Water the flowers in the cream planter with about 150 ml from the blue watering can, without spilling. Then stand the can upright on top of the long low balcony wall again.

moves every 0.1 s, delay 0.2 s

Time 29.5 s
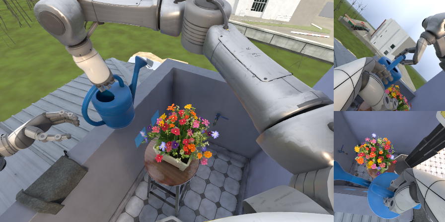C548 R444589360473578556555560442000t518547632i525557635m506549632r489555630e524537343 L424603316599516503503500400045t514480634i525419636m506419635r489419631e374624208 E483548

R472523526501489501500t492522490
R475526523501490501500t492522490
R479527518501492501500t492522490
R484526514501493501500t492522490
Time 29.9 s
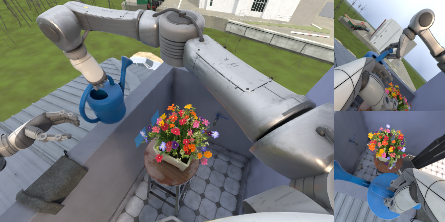C548 R430599373464579550564560452000t518548632i525557635m506549632r489555630e510543338 L424603316599516503503500400045t514480634i525419636m506419635r489419631e374624208 E483548

R489522511501495500500t492522490
R493518508501496500500t492522490
R496514503t492522490
R499511500501499501500t492522489
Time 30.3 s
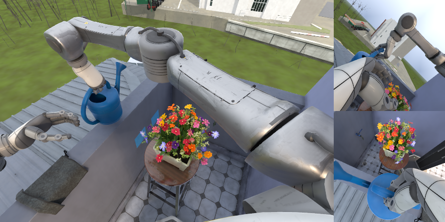C548 R421611380459579546569560459000t518548632i525557635m506549632r489555630e499550332 L424603316599516503503500400045t514480634i525419636m506419635r489419631e375624208 E483548

R501506499t492522489
R502502498t492522490
R503500498t491522490
Rt492522490
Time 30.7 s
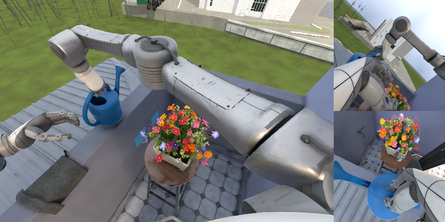C548 R419617382458578546569561461000t518548632i525557635m506549632r489555630e496554330 L424603316599516503503500400045t514480634i525419636m506419635r489419631e374624208 E483548

R503497498t492522489
Rt492522489
Rt492522490
R503498497t491522490r500496498
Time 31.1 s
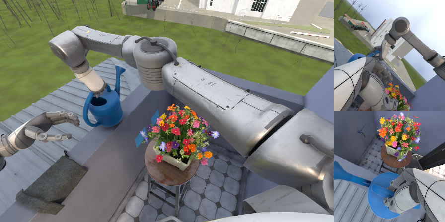C548 R419617382458578546569561461000t518548632i525557635m506549632r489555630e496554330 L424603316599516503503500400045t514480634i525419636m506419635r489419631e374624208 E483548

R503500497t492522490r500497499
R504503498t492522489
R504506497t492522489
R504509497t492522490
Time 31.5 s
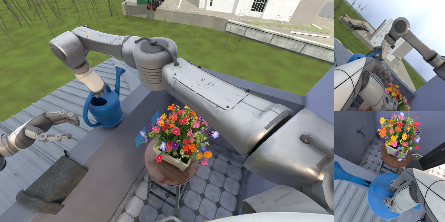C548 R419618382458578546569561461000t518548632i525557635m506549632r489554630e496555330 L424603316599516503503500400045t514480634i525419636m506419635r489419631e375624208 E483548

R503510497t492522490m500498499
R503508498t492522490
R503505498t492522490r500496498
R503503497499499500500t492522490m500499500
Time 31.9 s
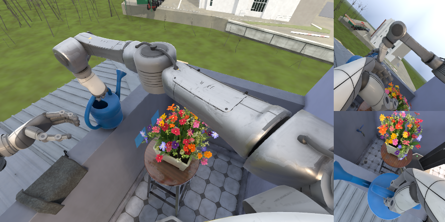C548 R419622381458578546569561461000t518548632i525557635m506549632r489554631e496557329 L424603316599516503503500400045t514480634i525419636m506419635r489419631e374624208 E483548

R503501497t492522490
Rt492522489i496481491m499497498r500498499
Rt492522489m499497498
Rt492522489
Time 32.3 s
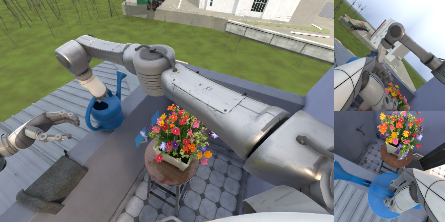C548 R419624382457578545569560461000t518547632i525557635m506549632r489553630e495559329 L424603316599516503503500400045t514480634i525419636m506419635r489419631e374624208 E483548

Rt492522490
R503497498t492522490 L502499499
Rt492523489
Rt492522490
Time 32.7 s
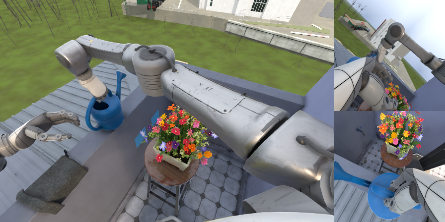C548 R419625382458578545570560461000t518547632i524556635m506548631r489553630e495559329 L424603317599516503503500400045t514480634i525419636m506419635r489419631e375624208 E483548

R503498498t492522490r500499500
Rt492522490m500497499
R503497497t492522490
Rt492522490i497482492m500497498r500497499
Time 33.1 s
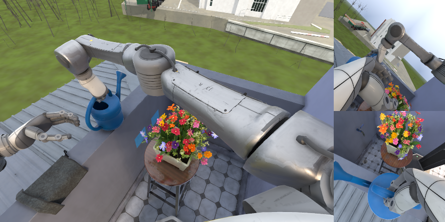C548 R419624381458578545570560461000t518547632i524556635m506548631r489554630e495559329 L424603316599516503503500400045t514480634i525419636m506419635r489419631e375624208 E483548

Ri497483492
Rt504519491i498481491
R502499498t502512494i503484493m499498499r500499499
Rt500501498i501498499m499500500r500501500
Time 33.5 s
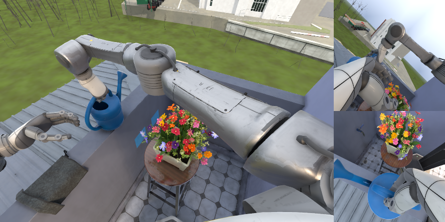C548 R419624381458578545570560461000t518547632i519557635m506547631r489553630e496558329 L424603316599516503503500400045t514480634i525419636m506419635r489419631e374624208 E483548

Rt500497500i495504501m500501501
R503497498t499497500i495505501m500502501r500501500
Rt499497500m500502500r500501500
Rt499497500m500503500r500501500
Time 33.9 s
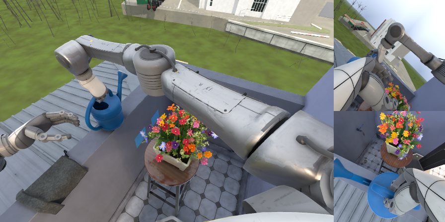C548 R419625381457578545570560461000t518546631i523558635m505548631r489555630e495559329 L424603316599516503503500400045t514480634i525419636m506419635r489419631e374624208 E483548

Rt499494501i499503500m500505501r500504500
Rt498488502i501507500m500514503r500508500
Rt497484502i502510500m500521504r500512500
Rt498488502i503508500m500514502r500510501
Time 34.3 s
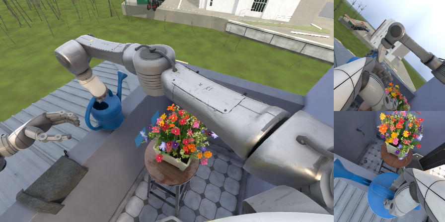C548 R419624381458578545570560461000t517542631i520562636m505552632r489558630e495559329 L424603316599516503503500400045t514480634i525419636m506419635r489419631e374624208 E483548

Rt499494501i503505500m501509501r500507501
Rt500499501
R503498498t500499501i501502500m501504501r500504500
R505497497t499496501i500505500m500506501r500506500
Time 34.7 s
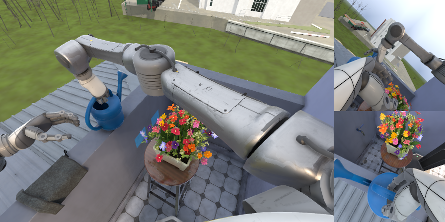C548 R419624381458578545570560461026t515528633i524572636m506570635r489570631e495559329 L424603316599516503503500400045t514480634i525419636m506419635r489419631e374624208 E483548

R507495495t499493500i500508500m500508500r500509500
R509489492t499495500i500506500
R512481488
R515472486
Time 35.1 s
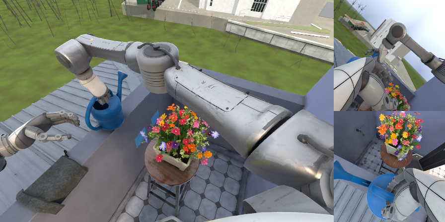C548 R421623380458578546570560461038t514523634i525578636m506578635r489578631e498558331 L424603316599516503503500400045t514480634i525419636m506419635r489419631e375624208 E483548

R516466484
R515460484
R514458484
R513459485
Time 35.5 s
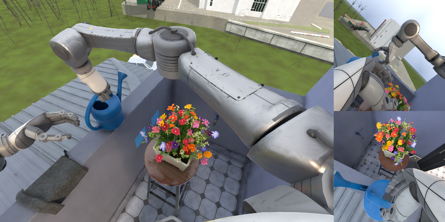C548 R426611375457578546569561461042t514522634i525580636m506579635r489581631e507551337 L424603316599516503503500400045t514480634i525419636m506419635r489419631e374624208 E483548

R511465488
R508475492
R506484495
hold
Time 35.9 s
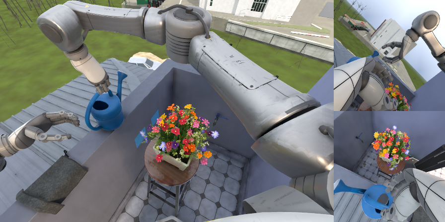C548 R430596370457578546569561461042t514522634i525580636m506579635r489581631e514542340 L424603316599516503503500400045t514480634i525419636m506419635r489419631e374624208 E483548

hold
hold
hold
R506498496
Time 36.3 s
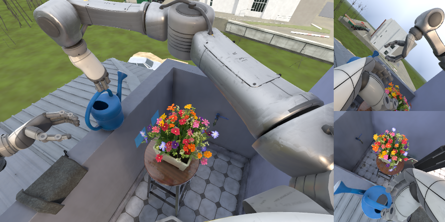C548 R431594369458578545570560461042t514522634i525580636m506579635r489581631e515539340 L424603316599516503503500400045t514480634i525419636m506419635r489419631e374624208 E483548

R511498492
R520499486
R528499481
R535499477
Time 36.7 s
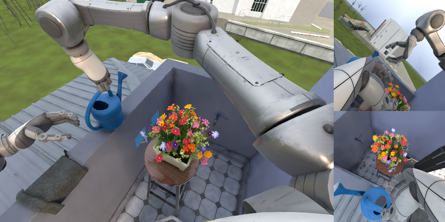C548 R434593367457578546569560461042t514522634i525580636m506579635r489581631e517539341 L424603316599516503503500400045t514480634i525419636m506419635r489419631e374624208 E483548

R538500474
R536500475
R531499478
R522500484
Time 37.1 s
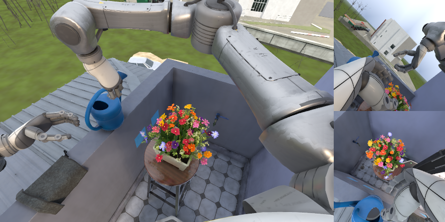C548 R447593357457578546569561462042t514522634i525580636m506579635r489581631e530538346 L424603316599516503503500400045t514480634i525419636m506419635r489419631e374624208 E483548

R514500490
R507500495
hold
R502499499
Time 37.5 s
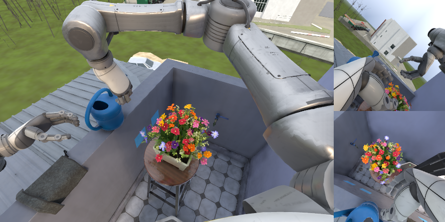C548 R455594352457578546569561461042t514522634i525580636m506579635r489581631e538538348 L423603316599516503503500400045t514480634i525419636m506419635r489419631e374624208 E483548

hold
hold
hold
hold
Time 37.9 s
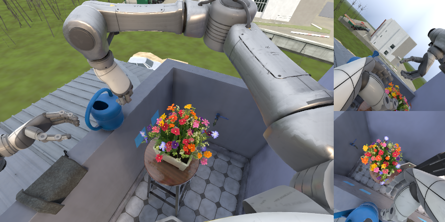C548 R455594352458578545570560461042t514522634i525580636m506579635r489581631e539538348 L424603316599516503503500400045t514480634i525419636m506419635r489419631e374624208 E483548

R501499500
hold
hold
hold
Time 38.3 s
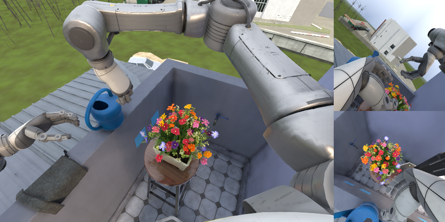C548 R455594352458578545570560461042t514522634i525580636m506579635r489581631e539538348 L423603316599516503503500400045t514480634i525419636m506419635r489419631e374624208 E483548

R499500501
R496501504501499501500
R491503509501498502500
R486506514501497502500
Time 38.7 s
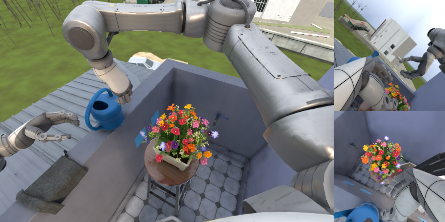C548 R455594353457578545570560461042t514522634i525580636m506579635r489581631e538538348 L423603316599516503503500400045t514480634i525419636m506419635r489419631e374624208 E483548

R480509520500496503500
R476512524500495504500
R473516526501494504500
R471519527501495504500
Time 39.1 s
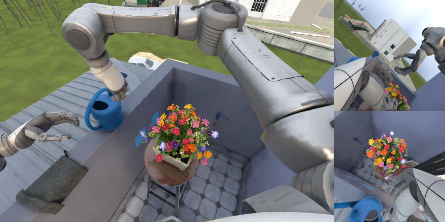C548 R447597360453577543569563464042t514522634i525580636m506579635r489581631e535540347 L423603316599516503503500400045t514480634i525419636m506419635r489419631e374624208 E483548

R473521524501496503500
R476522521501497502500
R481520516
R486517511
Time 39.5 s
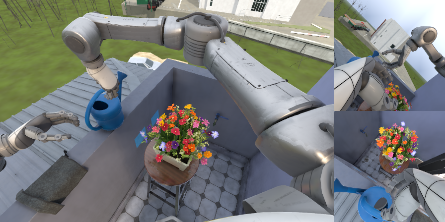C548 R434605370447575540569566469042t514522634i525580636m506579635r489581631e526546345 L424603316599516503503500400045t514480634i525419636m506419635r489419631e374624208 E483548

R492512506501500501500
R496508503
hold
hold
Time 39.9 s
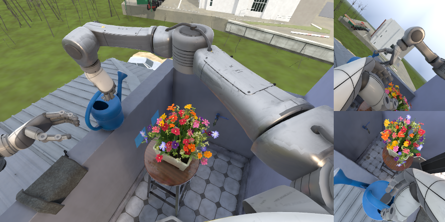C548 R429612375446574540569566470042t514522634i525580636m506579635r489581631e518551343 L424603316599516503503500400045t514480634i525419636m506419635r489419631e374624208 E483548

hold
R500501500
R498503502t501503500i500497500m500499500r500498500
R495508504t500504499i500498499m501500500r500497500
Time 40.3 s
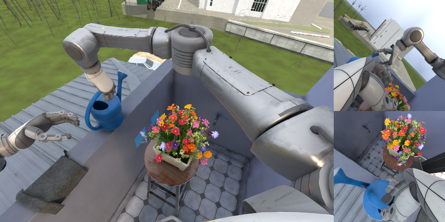C548 R428613375446574540569567470042t514522634i525580636m506579635r489581631e517552343 L424603316599516503503500400045t514480634i525419636m506419635r489419631e374624208 E483548

R492512506t501509499i500495499m500498500
R490515508t500501500i500499500m500498500
R489516508t500503500i500498500m500499500r500496500
R489515508t500498500i500500501r500499500
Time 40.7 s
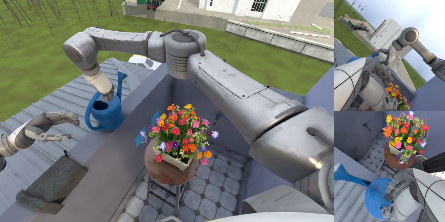C548 R425617378446574540569566470033t515528634i525576635m506578635r489578631e514554341 L424603316599516503503500400045t514480634i525419636m506419635r489419631e374624208 E483548

R491513507t500503500i500497500m500496500r500496500
R494509505i500495500r500495500
R498505502i500494500m500496501
R500502500t500503500i500495500m500496500r500495500
